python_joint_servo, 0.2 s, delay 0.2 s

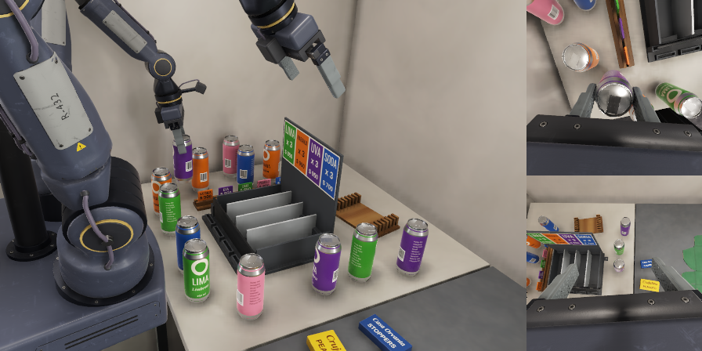R joints 13 -17 26 106 -22 56 16, 408 -236 1293, 61 -2 -79, -3 -100 0, 110. L joints 13 13 5 124 -27 32 -16, 388 257 1001, 18 -9 -98, -45 -89 0, 52. Torso joints 591. Base. Camera -62 -770 1467, 52 73 -45, 83 -56 4
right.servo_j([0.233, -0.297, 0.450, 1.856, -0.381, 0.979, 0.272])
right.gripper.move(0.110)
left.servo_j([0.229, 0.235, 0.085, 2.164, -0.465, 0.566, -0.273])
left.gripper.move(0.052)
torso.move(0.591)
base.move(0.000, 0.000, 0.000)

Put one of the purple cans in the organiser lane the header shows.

right.servo_j([0.233, -0.298, 0.449, 1.856, -0.379, 0.978, 0.271])
left.servo_j([-0.079, 0.349, 0.094, 2.034, -0.553, 0.677, 0.212])
left.gripper.move(0.046)
